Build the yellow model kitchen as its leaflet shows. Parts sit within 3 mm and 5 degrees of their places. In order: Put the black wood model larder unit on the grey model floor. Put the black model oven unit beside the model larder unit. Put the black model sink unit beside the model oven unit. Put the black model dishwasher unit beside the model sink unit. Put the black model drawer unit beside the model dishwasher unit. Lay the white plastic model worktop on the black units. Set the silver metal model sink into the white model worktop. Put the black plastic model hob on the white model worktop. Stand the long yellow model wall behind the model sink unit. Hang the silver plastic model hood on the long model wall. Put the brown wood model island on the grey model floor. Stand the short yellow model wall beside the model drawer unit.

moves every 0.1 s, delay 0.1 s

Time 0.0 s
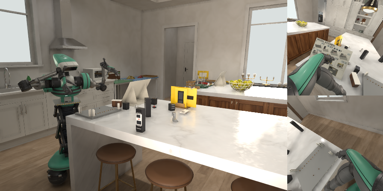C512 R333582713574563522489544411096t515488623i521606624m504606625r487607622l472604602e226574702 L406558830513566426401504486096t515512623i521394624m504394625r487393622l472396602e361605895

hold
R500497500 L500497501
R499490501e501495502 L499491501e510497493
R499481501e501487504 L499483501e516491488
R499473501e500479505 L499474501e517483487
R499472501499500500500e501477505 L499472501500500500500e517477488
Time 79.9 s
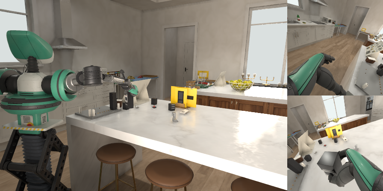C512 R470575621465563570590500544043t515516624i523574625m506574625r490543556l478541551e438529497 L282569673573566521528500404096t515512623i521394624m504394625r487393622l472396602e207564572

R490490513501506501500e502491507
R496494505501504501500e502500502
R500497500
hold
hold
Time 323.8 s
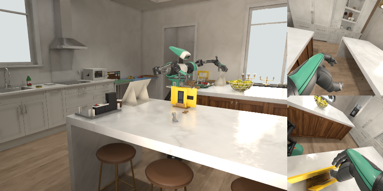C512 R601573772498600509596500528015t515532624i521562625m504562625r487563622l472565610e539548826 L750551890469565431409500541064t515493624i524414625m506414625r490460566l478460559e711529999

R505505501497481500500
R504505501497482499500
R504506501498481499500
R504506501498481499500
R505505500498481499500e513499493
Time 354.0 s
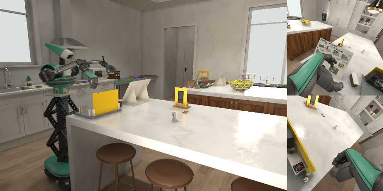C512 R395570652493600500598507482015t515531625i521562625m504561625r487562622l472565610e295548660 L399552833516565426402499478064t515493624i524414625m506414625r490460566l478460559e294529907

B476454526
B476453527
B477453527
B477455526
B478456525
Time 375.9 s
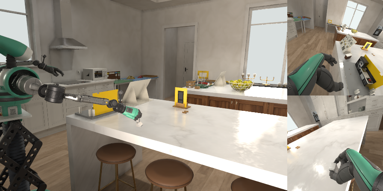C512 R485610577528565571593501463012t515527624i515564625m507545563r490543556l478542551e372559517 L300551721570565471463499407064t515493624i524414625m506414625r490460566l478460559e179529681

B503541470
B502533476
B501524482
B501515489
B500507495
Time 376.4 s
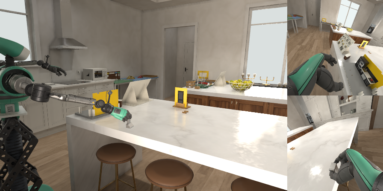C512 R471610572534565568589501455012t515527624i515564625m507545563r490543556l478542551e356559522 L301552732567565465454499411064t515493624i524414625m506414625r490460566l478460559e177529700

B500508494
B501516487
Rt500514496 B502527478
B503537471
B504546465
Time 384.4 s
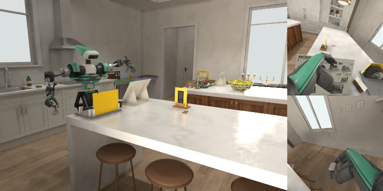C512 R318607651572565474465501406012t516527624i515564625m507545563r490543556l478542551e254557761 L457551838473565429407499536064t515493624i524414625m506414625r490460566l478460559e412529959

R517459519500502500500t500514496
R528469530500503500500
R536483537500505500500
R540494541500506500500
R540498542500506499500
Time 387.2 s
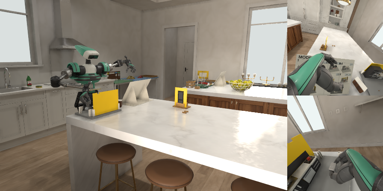C512 R368614707561564453439500420012t515527624i515564625m507545563r490543556l478542551e272571757 L457551839473565429407499536064t515493624i524414625m506414625r490460566l478460559e412529959

R500507500
R500505500
R500506500
R500506500
hold
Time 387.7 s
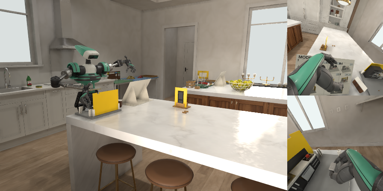C512 R369618707561565455440500420012t515527624i515564625m507545563r490543556l478542551e272572757 L457551839473565429407499536064t515493624i524414625m506414625r490460566l478460559e412529959

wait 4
Rt500514496i502487497
hold
hold
hold
Rt499511497i501490497
R500500500t500504499i501496499
Rt500499500i500501500
Rt500499500i500501500
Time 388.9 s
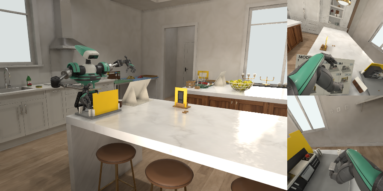C512 R369618707561565455440500420013t516527624i516565626m507545563r490543556l478542551e272572757 L457551839473565429407500536064t515493624i524414625m506414625r490460566l478460559e412529959

Rt500498500i500502500
Rt500498500i500502500
Rt500494500i500507500m500500502r500499501l500499501
Rt500492500i500509500m500499506r500499502l500498504
Rt500494500r500498506l500499503
Rm500500506r500499504l501498503
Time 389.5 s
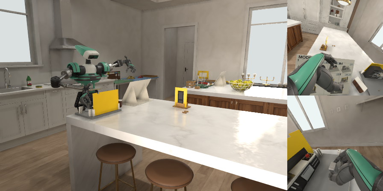C512 R369618707561565455440500420025t516519624i516574626m507544567r490542558l478540554e272572758 L457551839473565429407500536064t515493624i524414625m506414625r490460566l478460559e412529959

Rm500500506l501499504
Rr500498503
Rr500498503l500501503
Rr500499503l500500502
hold
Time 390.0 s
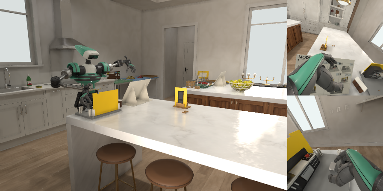C512 R369618707561565455440500420028t515517624i516576626m507544574r490539565l478539559e272572757 L457551839473565429407499536064t515493624i524414625m506414625r490460566l478460559e412529959

Rr500501501
R499498500r500501501
R494488505r500501501
R488476509
R486462508500498500500
R488455504500494500500
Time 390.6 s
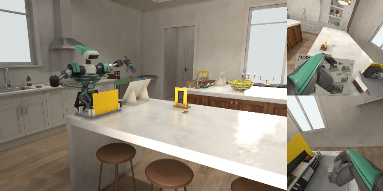C512 R365609709562565455441500419028t515517624i516576626m507544574r490540566l478539559e267568758 L457551839473565429407499536064t515493624i524414625m506414625r490460566l478460559e412529959

R492462498500488500500
R496477494500483500500
R497490491500481500500
R497496490500480499500
R497499490500480499500
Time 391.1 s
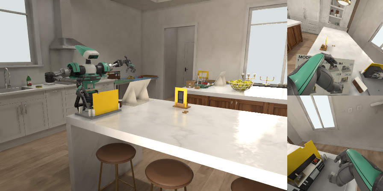C512 R363598707573565476469500405028t515517624i516576626m507544574r490540566l478539559e255559761 L457551839473565429407499536064t515493624i524414625m506414625r490460566l478460559e412529959

R497500491500480500500
R498500492500480500500
R498500491500480500500
R498499491500480500500
R498499491500480500500
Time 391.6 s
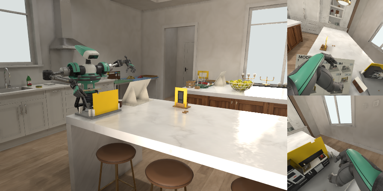C512 R362599704576565501500501400028t515517624i516576626m507544574r490540566l478539559e249554764 L457551839473565429407500536064t515493624i524414625m506414625r490460566l478460559e412529959

R498499491500482500500
R499499491500483499500
R499500492500484500500
R499500491500484500500
R500500492500483500500
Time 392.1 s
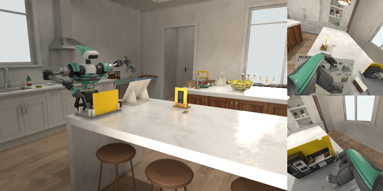C512 R361599700573565524530501405028t515517624i516576626m507544574r490540566l478539559e252555762 L457551839473565429407500536064t515493624i524414625m506414625r490460566l478460559e412529959

R500500492500481500500
R501500493500480500500e520510490
R501499492500479500500
R501499492499480500500
R501501492499480500500
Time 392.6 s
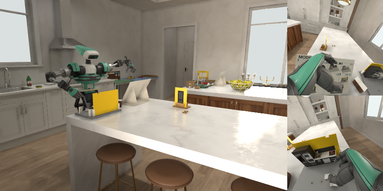C512 R361598697559565549563501422028t515517624i516576626m507544574r490540566l478539559e263561757 L457551839473565429407500536064t515493624i524414625m506414625r490460566l478460559e412529959

R501506493500481500500
R501512493500483500500
R500519494500487500500
R500523496500491500500
R499521498500495501500
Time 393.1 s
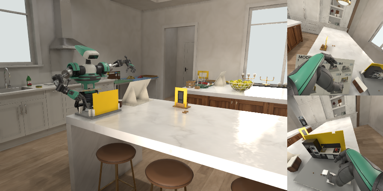C512 R361605694547564561579500439028t515517624i516576626m507544574r490540566l478539559e284566753 L457551839473565429407499535064t515493624i524414625m506414625r490460566l478460559e412529959

R499512499
R499504499
hold
hold
hold
hold
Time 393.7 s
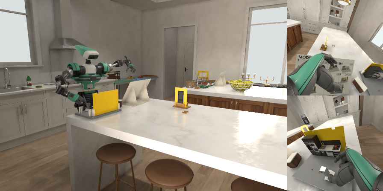C512 R361608694545564562580501440028t515517624i516576626m507544574r490540566l478539559e287567753 L457551839473565429407499536064t515493624i524414625m506414625r490460566l478460559e412529959

hold
R506508509t500501500i500498499
R513517516500499499500t500506500i500493499m500500499r500500499l500500499
R515520519t499502500i499498500m500500501r500500501l501500500
R513517516t500503500i500498500m500500501r500500501
R510514513t500499500i500502500l500500501
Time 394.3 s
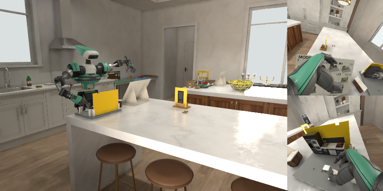C512 R367616701545564562581500441022t515521624i515572625m507544574r490540566l479539559e283571755 L457551839473565429407499536064t515493624i524414625m506414625r490460566l478460559e412529959

R508511510500499500500i500501500
R504505506
hold
R500500500
hold
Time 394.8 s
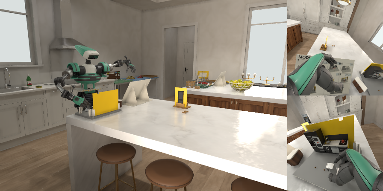C512 R368618703544564563581500442024t515520624i515573625m507544574r490540566l478539560e283572755 L457551839473565429407500536064t515493624i524414625m506414625r490460566l478460559e412529959

hold
Rt500502500i500498500
Rt500504500i500496500
Rt500504500i500496500
Rt500504500i500496500
Rt500503500i500496500
Rt500503500i500496500
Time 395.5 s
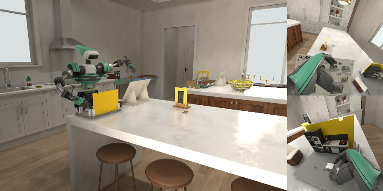C512 R368618703544564563581500442017t515525624i515569625m507544574r490540566l478539560e283572755 L457551839473565429407500536064t515493624i524414625m506414625r490460566l478460559e412529959

Rt500503500i500496500
Rt500503500i500496500
Rt500504500i500495500
Ri500495500
Rt499504500i500495500
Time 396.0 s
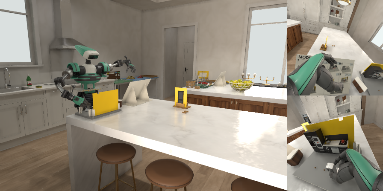C512 R368618703544564563581500442009t516529624i515562626m507544574r490540566l478539560e283572755 L457551839473565429407500536064t515493624i524414625m506414625r490460566l478460559e412529959

Rt500502499r500500499
Rt500508498i501492497m500500498r500500498l501501498
Rt501513496i502487495m500500497r500500497
Rt501514496m500500497r500500497l501500497
Rt501515496i502487496m500500497r500500497l501500497
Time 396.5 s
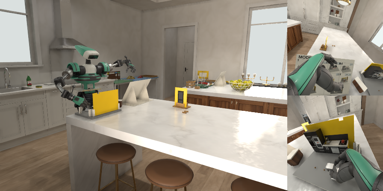C512 R368618703544564563581500442007t515530624i516560625m507544572r490540564l479540558e283572755 L457551839473565429407499536064t515493624i524414625m506414625r490460566l478460559e412529959

Rm500500497r500500497
Rm500500497r500500497l500500498
Ri502486495m500500497r500500497l500500498
R500497500
R500486500500501500500m500500497r500501497l500501498
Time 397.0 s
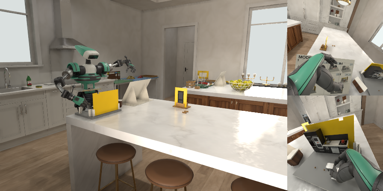C512 R368618703544564563581500442007t515531624i515560625m507544568r491540560l479540554e283572755 L457551839473565429407500536064t515493624i524414625m506414625r490460566l478460559e412529959

R501475499500503500500e487487497
R503472496500508500500t502514496m500500497l500501498
R506476494500514500500m500500497r499501499
R508481492500518500500
R508484492500519500500
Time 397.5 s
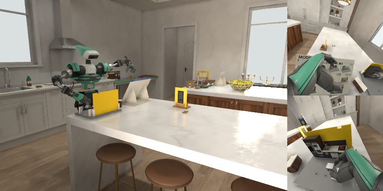C512 R371607701554564554570501429007t515531624i516560625m507544563r490542557l479541552e274566755 L457551839473565429407500536064t515493624i524414625m506414625r490460566l478460559e412529959

R508485492500519500500m500501499r500501499l500501499
R509485492500519500500
R509485492500519500500
R509485493500519500500
R509485493500519499500
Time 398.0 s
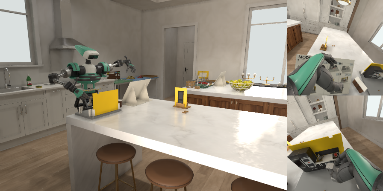C512 R375600696567565536546501411007t515531624i516560625m507545562r490542556l478542551e267560756 L457551839473565429407499536064t515493624i524414625m506414625r490460566l478460559e412529959

R510485493500519499500
R511485493500519500500
R511485493500519500500
R510485493501519500500e509494496
R510486493501520500500
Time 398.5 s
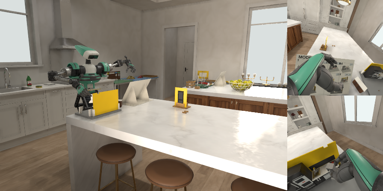C512 R381593692575565512515501401007t515531624i516560625m507545562r490542556l478542551e269556754 L457551839473565429407499536064t515493624i524414625m506414625r490460566l478460559e412529959

R510485492500520500500
R511486492500520500500
R511485492500519500500
R511486492500519500500
R511486492500519500500
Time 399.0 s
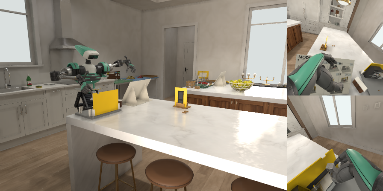C512 R386585687575565486481501402007t515531624i516560625m507545562r490542556l478542551e278556752 L457551839473565429407500536064t515493624i524414625m506414625r490460566l478460559e412529959

R511486493500520500500
R511485493500520500500
R511486493500519501500e535494498
R511488494500517501500
R510490494500514500500
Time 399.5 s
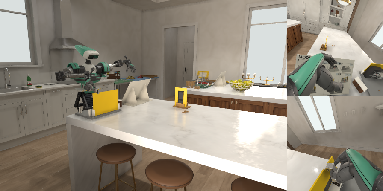C512 R391578682566565462449501414007t515531624i516560625m507545562r490542556l478542551e294554751 L457551839473565429407500535064t515493624i524414625m506414625r490460566l478460559e412529959

R510499494500510500500
R509505493500507500500
R506506495
hold
hold
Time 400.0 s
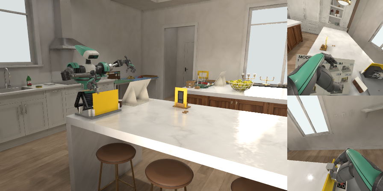C512 R395579679560565453438501422007t515531624i516560625m507545562r490542556l478542551e303555752 L457551839473565429407499536064t515493624i524414625m506414625r490460566l478460559e412529959

hold
hold
hold
hold
hold
R502501499
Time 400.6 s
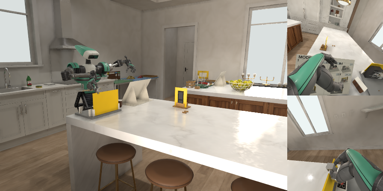C512 R395579679560565453438501421007t515531624i516560625m507545562r490542556l478542551e303555752 L457551839473565429407499536064t515493624i524414625m506414625r490460566l478460559e412529959

R504503498499499500500
R504504499
R502504500
R500505500
R500507500
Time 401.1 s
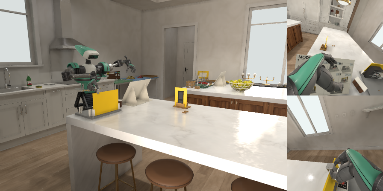C512 R397581679561565453439500421007t515531624i516560625m507545562r490542556l478542551e304556752 L457551839473565429407499536064t515493624i524414625m506414625r490460566l478460559e412529959

R499509500
R500511500
R500514500
R500516500
R500513500
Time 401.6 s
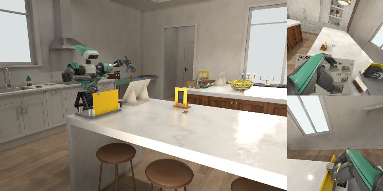C512 R397588678561564453439500421007t515531624i516560625m507545562r490542556l478542551e304558753 L457551839473565429407499536064t515493624i524414625m506414625r490460566l478460559e412529959

R500508500
hold
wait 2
R500501500
hold
hold
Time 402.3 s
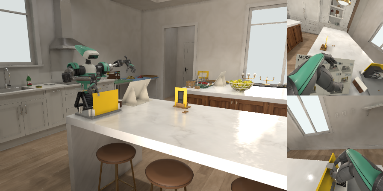C512 R396589679561564453439500421009t516529624i515561626m507545562r490542556l478542551e304559753 L457551839473565429407500536064t515493624i524414625m506414625r490460566l478460559e412529959

Rt500507498i501493498
R500500500t499500500i500499500
Rt500499500i500501500
Rt500499500i500501500
Rt500498500i500502500
Rt500497500i500503500
Rt500492500i500510500m500499504r500500503l500499503
Rt500494500r500499504
Rm499498508r500497504l501498506
Rm499499507r500499505l500499503
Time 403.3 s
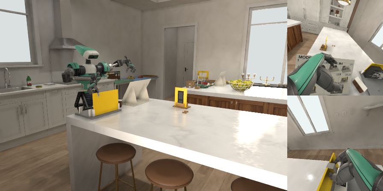C512 R397589679561564453439500421021t515522624i515572626m507544567r490541560l478540554e304559753 L457551839473565429407500536064t515493624i524414625m506414625r490460566l478460559e412529959

Rm500500506l500500503
Rm500500502r500500504l500500502
Rm500500502r500500502
Rr500500502
Rl500500501
Rm500501501r500500501
R497495502e497495498
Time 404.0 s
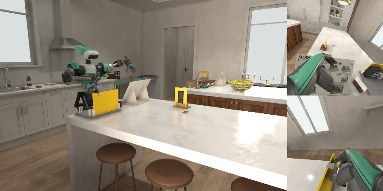C512 R397589679561564453439500421022t515521624i515573626m506543574r490540565l478540559e304559753 L457551839473565429407499536064t515493624i524414625m506414625r490460566l478460559e412529959

R493487506l501499501e490492497
R490481512
R489480520500498501500
R493487525500497501500
R499497526501496501500
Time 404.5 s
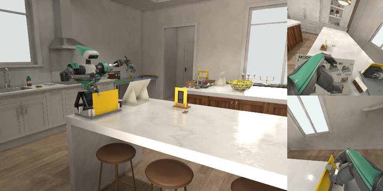C512 R392582686561565454440500420022t515521624i515573626m506544574r490540566l479539560e297556751 L457551839473565429407500536064t515493624i524414625m506414625r490460566l478460559e412529959

R504505520501497500500
R503504510
hold
hold
hold
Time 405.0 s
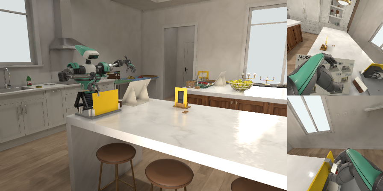C512 R393583691562565456442500418022t515521624i515573626m506544574r490540566l479539560e295557751 L457551839473565429407499536064t515493624i524414625m506414625r490460566l478460559e412529959

Rt500499500i500501500
R500500500t499492501i501510501m499501511
Rt499480501i503520501m498510531
Rt500472499i506527499m498538546
Rt501475498i506519499m501560537
Ri505513497m502545517
